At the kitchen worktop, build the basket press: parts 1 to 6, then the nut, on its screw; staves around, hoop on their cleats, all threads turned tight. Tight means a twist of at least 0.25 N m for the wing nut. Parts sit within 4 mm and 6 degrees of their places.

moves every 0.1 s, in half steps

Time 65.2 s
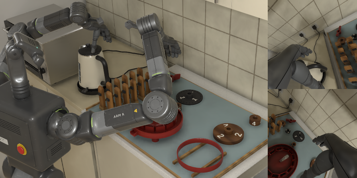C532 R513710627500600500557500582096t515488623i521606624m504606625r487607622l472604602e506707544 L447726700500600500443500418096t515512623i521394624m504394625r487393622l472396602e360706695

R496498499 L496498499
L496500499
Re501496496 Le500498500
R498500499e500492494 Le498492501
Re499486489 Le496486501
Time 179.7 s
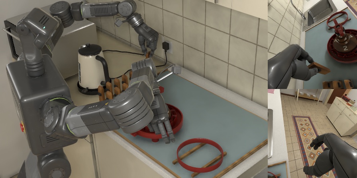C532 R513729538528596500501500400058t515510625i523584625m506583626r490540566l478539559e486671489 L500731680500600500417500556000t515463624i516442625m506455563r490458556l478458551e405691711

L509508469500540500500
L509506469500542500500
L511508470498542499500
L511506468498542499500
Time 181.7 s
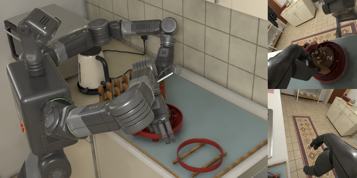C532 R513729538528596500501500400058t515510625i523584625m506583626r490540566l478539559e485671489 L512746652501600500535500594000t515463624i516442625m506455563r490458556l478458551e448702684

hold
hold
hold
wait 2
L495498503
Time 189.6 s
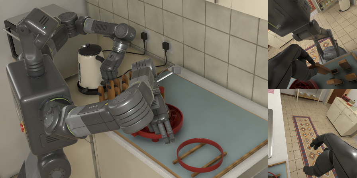C532 R513729538528596500501500400058t515510625i523584625m506583626r490540566l478539559e486671489 L457747656500600500564500577000t515464624i516442625m507456565r490459557l478460552e411703712

L525462478500458500500m500499498l500499499e498484499
L526464480500458500500e496480499
L526464480500460500500r499499499l500499499
L526464482500460500500
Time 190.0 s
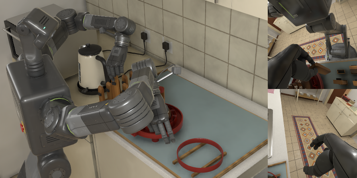C532 R513729538528596500501500400058t515510625i523584625m506583626r490540566l478539559e486671489 L463740652499600501539500592000t515464624i516442625m507455563r490458556l478459551e411700711

L526462480498458499500
L526462482499458498500
L525462484501458498500
L525462484500458500500
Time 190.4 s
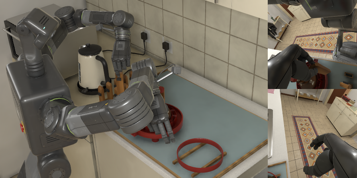C532 R513729538528596500501500400058t515510625i523584625m506583626r490540566l478539559e486671489 L468733649499600500511500599000t515464624i516442625m507455563r490458556l478458551e410697711

L527464485500458500500e495474496
L527464487500458500500e495474496
L527464487501460498500e495470495
L527462487501460498500
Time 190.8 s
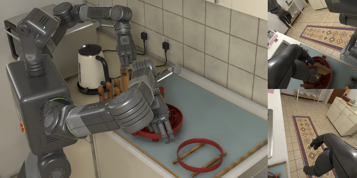C532 R513729538528596500501500400058t515510625i523584625m506583626r490540566l478539559e486671490 L474726646499600500483500599000t515464624i516442625m507455563r490458556l478458551e409692710

L528462489501458498500
L527462491500458500500
L527464491500458500500
L527464491500460500500
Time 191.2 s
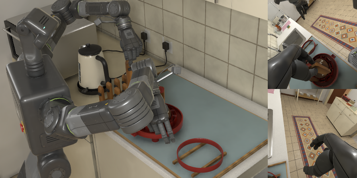C532 R513729538528596500501500400058t515510625i523584625m506583626r490540566l478539559e486671490 L480719644499600500455499590000t515464624i516442625m507455563r490458556l478458551e409686709

L527462491500460500500
L527462491501458498500e498460485
L527462493501458498500e499458483
L526462495501458498500e497458482
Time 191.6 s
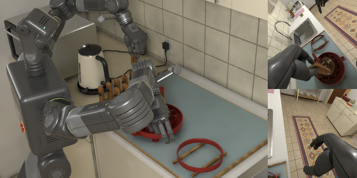C532 R513729538528596500501500400058t515510625i523584625m506583626r490540566l478539559e486671490 L486712643499600500432499573000t515464624i516442625m507455563r490458556l478458551e409679706

L528464495500458500500
L528470495500458500500
L530478498500458500500
L529484500501460498500
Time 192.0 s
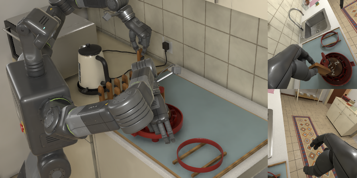C532 R513729538528596500501500400058t515510625i523584625m506583626r490540566l478539559e486671490 L492707642499600500414499551000t515464624i516442625m507455563r490458556l478458551e410672702

L529490500501460498500
L529494500500458500500e508462471
L527496499500458500500
L529496500500458500500
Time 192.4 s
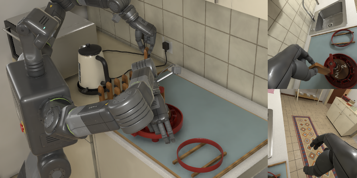C532 R513729538528596500501500400058t515510625i523584625m506583626r490540566l478539559e486671490 L499706642499600500403499525000t515464624i516442625m507455563r490458556l478458551e412665697

L529500502501458498500
L530504504501458498500t503485495r500499500
L529510506500460500500
L530514504500458500500e523474461
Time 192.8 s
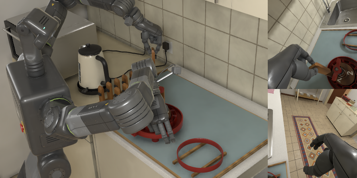C532 R513729538528596500501500400058t515510625i523584625m506583626r490540566l478539559e486671490 L505707643499600499400499496000t515464624i516442625m507455563r490457556l478458551e416660690

L529522506500458500500e526476459
L529532506501458498500e530482459
L529544508500460500500e535490462
L529554508500460500500
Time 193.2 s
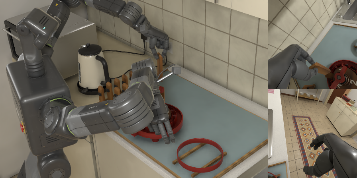C532 R513729538528596500501500400058t515510625i523584625m506583626r490540566l478539559e486671490 L512715644499600499405499468000t515464624i516442625m507455563r490457556l478458551e422656683

L531562509500458500500
L530572511501458498500
L526588509502462501500
L520600510500470500500
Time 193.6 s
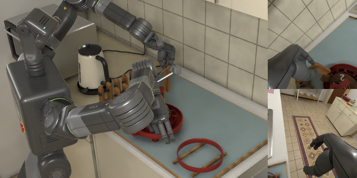C532 R513729538528596500501500400058t515510625i523584625m506583626r490540566l478539559e486671490 L518731646499600500417499444000t516464624i516442625m507455563r490457556l478458551e432659676

L514600508500478500500e551552496
L507582506501486498500e540560513
L501554502e526552518
L498524501
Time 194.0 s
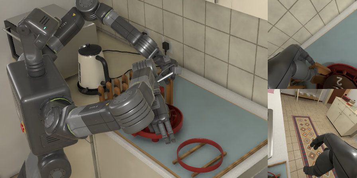C532 R513729538528596500501500400058t515510625i523584625m506583626r490540566l478539559e486671490 L520746647500600500422500437000t516464624i516442625m507455563r490457556l478458551e441669677

hold
hold
hold
hold
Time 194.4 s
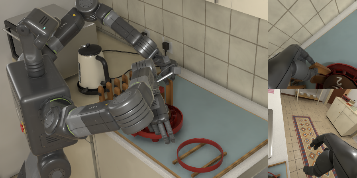C532 R513729538528596501501500400058t515510625i523584625m506583626r490540566l478539559e485671489 L520746646500600500422500437000t516464624i516442625m507455563r490457556l478458551e441670677

hold
L497498503
hold
L495498503
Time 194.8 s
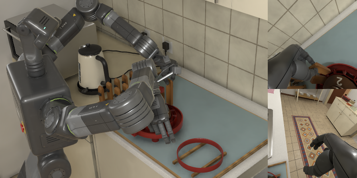C532 R513729538528596500501500400058t515510625i523584625m506583626r490540566l478539559e486671490 L520746647500600500422500437000t516464624i516442625m507455563r490457556l478458551e441670677

hold
hold
hold
L494506498501498498500
L491516495503498497500
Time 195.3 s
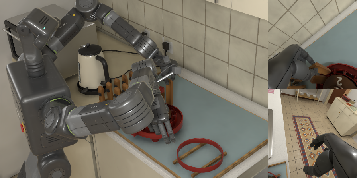C532 R513729538528596500501500400058t515510625i523584625m506583626r490540566l478539559e486671489 L520746647500600500423500437000t516464624i516442625m507455563r490457556l478458551e441670677

L491522495
L494524498
L496526501
L498528501e510524507
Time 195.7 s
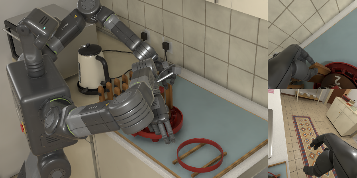C532 R513729538528596500501500400058t515510625i523584625m506583626r490540566l478539559e486671490 L519752646501600501423502436000t516464624i516442625m507455563r490457556l478458551e443672677

L498528501e511532511
L498528501e511532511
L498518501
L498506501
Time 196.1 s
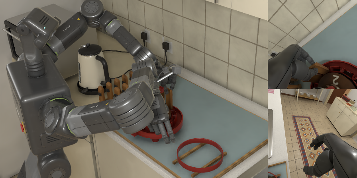C532 R513729538528596500501500400058t515510625i523584625m506583626r490540566l478539559e486671490 L519757646501600501423502436000t516464624i516442625m507455563r490457556l478458551e445678679

hold
hold
hold
Lt501493498i501507498
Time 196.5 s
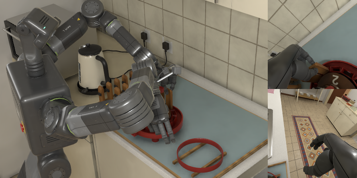C532 R513729538528596500501500400058t515510625i523584625m506583626r490540566l478539559e486671489 L519757646501600501423502436001t516464624i516442625m507455563r490457556l478458551e445678679

Lt500499500i500501500
Lt500501500i500499500
Lt500502500i500499500
Lt500502500i500498500
Lt500502500i499497500
Lt500506500i499494500m500502503r500502503l500501503
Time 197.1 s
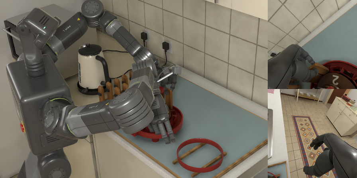C532 R513729538528596500501500400058t515510625i523584625m506583626r490540566l478539559e486671490 L519757646501600501423502436005t515467625i516439626m507455563r490457556l478458551e445678679

Lm500501503r500503504
Lm500501507r500502506l501502506
Lm499499505
Lm499500503l500500503
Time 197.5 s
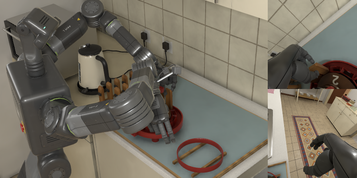C532 R513729538528596500501500400058t515510625i523584625m506583626r490540566l478539559e486671490 L519757646501600501423502436012t515472625i515434626m507456569r490460562l478461557e445678679

Lm500500502r500500502l500500502
Lm500500502r500500502
Lm500500502r500500502
L495488503m500500502r500500502l501500501
L495468505m500500502
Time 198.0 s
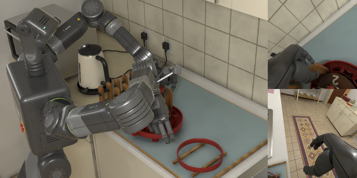C532 R513729538528596500501500400058t515510625i523584625m506583626r490540566l478539559e486671490 L519757646501600501423502436012t515473625i515434626m506456572r490460565l478461559e444678679

L487450517m500500502
L476440533m500500502
L460452555
L446472574e434482556
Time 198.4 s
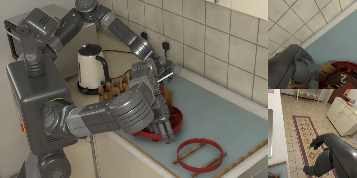C532 R513729538528596501501500400058t515510625i523584625m506583626r490540566l478539559e486671490 L515747652501600501423502436012t515473625i515434626m506457574r490460566l479461559e437673684

L436496588498500501500e426494565
L436510590e424504564
L437518591e424520566
L438520589e422542570
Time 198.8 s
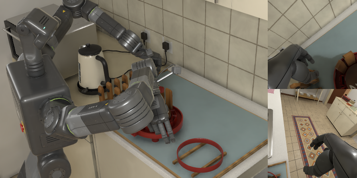C532 R513729538528596500501500400058t515510625i523584625m506583626r490540566l478539559e486671489 L503748669501600500423501436012t515473625i515434626m506457574r490460566l479461559e422674697

L438526589499500502500e419550567
L439534585e419556560
L449546571e435560548
L466556547
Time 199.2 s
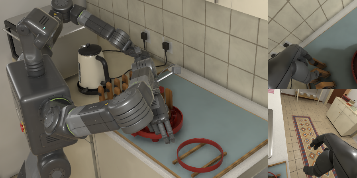C532 R513729538528596500501500400058t515510625i523584625m506583626r490540566l478539559e486671489 L491755686500600500423500436012t515473625i515434626m506457574r490460566l479461559e406684709

L483558522
L494550507
L498534501e503524505
L498516499e501520504
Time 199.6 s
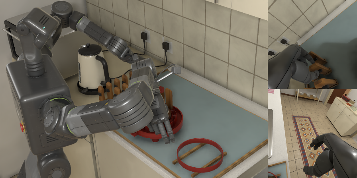C532 R513729538528596500501500400058t515510625i523584625m506583626r490540566l478539559e486671489 L489765689500600500423500436012t515473625i515434626m506457574r490460566l479461559e405691712

Le499508502
hold
hold
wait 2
L501498498
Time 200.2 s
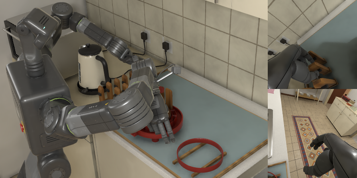C532 R513729538528596500501500400058t515510625i523584625m506583626r490540566l478539559e486671489 L489766689500600500423500436012t515473625i515434626m506457574r490460566l479461559e405692712

L501498496
hold
hold
hold
Lt500494500i501507500
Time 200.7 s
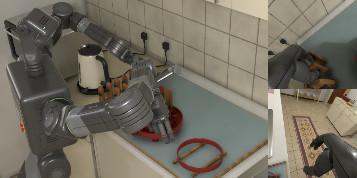C532 R513729538528596500501500400058t515510625i523584625m506583626r490540566l478539559e486671489 L489766688500600500423500436012t515472625i515434626m506457574r490460566l479461559e405692712

hold
Lt500494500i501507500
Lt500495500i501507500
Lt500495500i501507500
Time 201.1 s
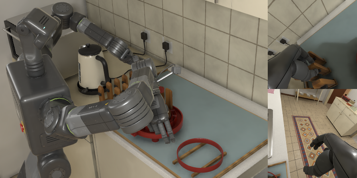C532 R513729538528596500501500400058t515510625i523584625m506583626r490540566l478539559e486671489 L489766688500600500423500436002t515466625i516442627m506457574r490460566l479461559e405692712

Lt500497499i500505498
Lt500491497i501509496m500500498r500500499l500500499
Lt501486495i502514494m500500497r500500497l500500497
L498486499t502484494i503514494m500500497
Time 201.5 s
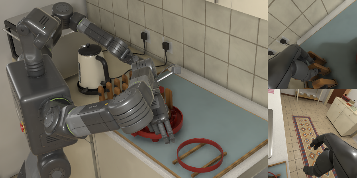C532 R513729538528596500501500400058t515510625i523584625m506583626r490540566l478539559e486671489 L489766688500600500423500436000t515465624i516443626m506456572r490460564l479461557e405692712

L498464499i503516494m500500497r500500497l501499497
L498444499m500500497r500500497
L497432497m500500497l501499498
L496418493500498500500m500500497r500500497l500500498e485464494
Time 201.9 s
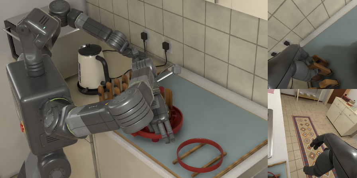C532 R513729538528596500501500400058t515510625i523584625m506583626r490540566l478539559e486671489 L489755688500600500423500436000t515465624i517443626m507456568r490460561l479460555e403689712

L492400485e487454488
L489388474500496500500m500500497r500499497l500500498e490448485
L486384461500494500500e495448482
L481402443500488500500m500500497r500499498l500499498e509446474
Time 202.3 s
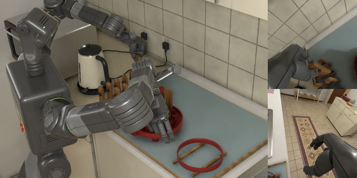C532 R513729538528596500501500400058t515510625i523584625m506583626r490540566l478539559e486671489 L487734683501600500425500434000t515465624i517443626m507456565r490459557l479459552e401679709

L475430418499484502500
L476462398499480502500
L482492385499478502500m500499499r500499499l500499499
L490512381500476500500e588454431
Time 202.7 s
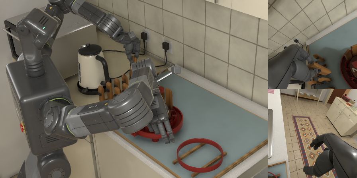C532 R513729538528596500501500400058t515510625i523584625m506583626r490540566l478539559e486671490 L483728662500600500435500424000t515465624i517443626m507456563r490458556l478458551e410669701

L498518379500476500500e596456417
L509518380500476500500e600464403
L520518383499476502500e599478397
L530518386498476499500e595490391
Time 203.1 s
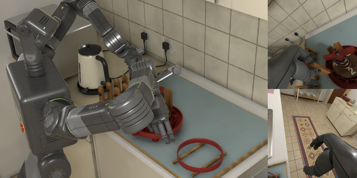C532 R513729538528596500501500400058t515510625i523584625m506583626r490540566l478539559e486671490 L486732638500600500449500414001t515465624i517443626m507455563r490458556l478458551e429662683

L538516386498476499500e590500386
L543524398500478500500e581514390
L547538407500480500500e574532398
L538550430498484499500e567556431
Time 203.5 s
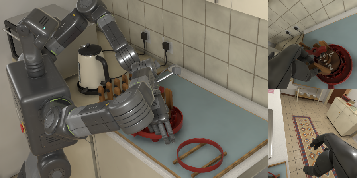C532 R513729537528596500501500400058t515510625i523584625m506583626r490540566l478539559e486671490 L495738618500600501463500407001t515465624i517443626m507455563r490458556l478458551e446665661

L521556462e555574474
L506546487e537566502
L499524502t503485495r499499500e517536505
L497504503
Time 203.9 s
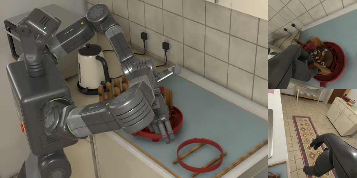C532 R513729538528596500501500400058t515510625i523584625m506583626r490540566l478539559e486671490 L497746615500600500465500406001t515465624i517443626m507455563r490457556l478458551e454676658

hold
hold
hold
hold
